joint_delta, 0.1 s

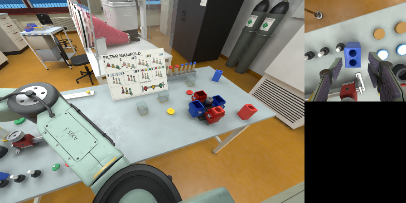R joints -29 105 -91 69 104 -95 115, 489 559 123, 0 -1 -100, 27 96 -1, 53. Torso joints 618. Base. Head -17 46. Camera 233 -23 549, 67 -20 -72, -29 -96 0

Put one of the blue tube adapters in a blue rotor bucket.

R505499502505496504502500 E500500
